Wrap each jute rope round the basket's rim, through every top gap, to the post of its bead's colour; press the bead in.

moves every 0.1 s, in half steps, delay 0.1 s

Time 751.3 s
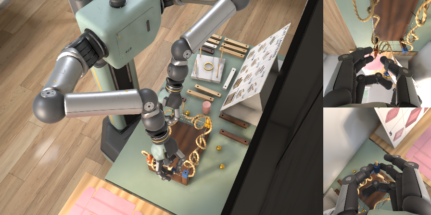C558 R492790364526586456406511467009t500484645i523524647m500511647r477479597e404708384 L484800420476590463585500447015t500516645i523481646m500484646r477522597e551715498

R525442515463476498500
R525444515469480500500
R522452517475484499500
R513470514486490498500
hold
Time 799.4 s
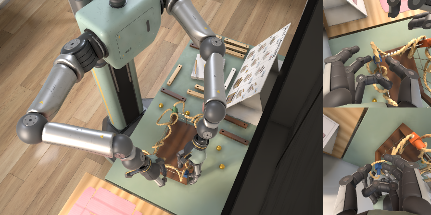C558 R479816370536593511470500595024t500478645i523524647m500520647r477479597e382734379 L503825377467589469431500573032t500528645i523451647m500479647r477522597e530757473

hold
hold
hold
hold
R494484500 L507476512
R488472497 L515454521
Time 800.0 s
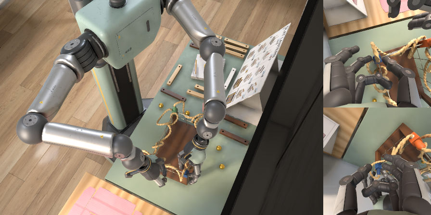C558 R479816370535593511470500595024t500478645i523524647m500520647r477479597e382733379 L503825377467589469431500573024t500522645i523451647m500480647r477522597e532756473

R487466496 L518444524e527462514
R485464496 L515444527499502502500e529458514
R477460492 L507440541500510500500e532456526
R470454488 L496436561500520500500e543452533
R464450488 L486432573500528500500e545438539
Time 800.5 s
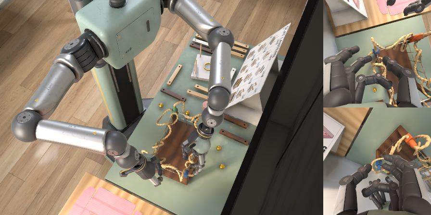C558 R474807367536593511470500596024t500478645i523524647m500520647r477479597e377731381 L506810385466589470435501576024t500522645i523451647m500480647r477522597e543745481

R461448489 L484432581500530500500e535432539
R460448489 L482430582502530501500e529430539
R460448487 L482432580502532501500e522432539
R461448485 L484430581502532501500e520436541
R464454488 L484436572501528502500e513442537
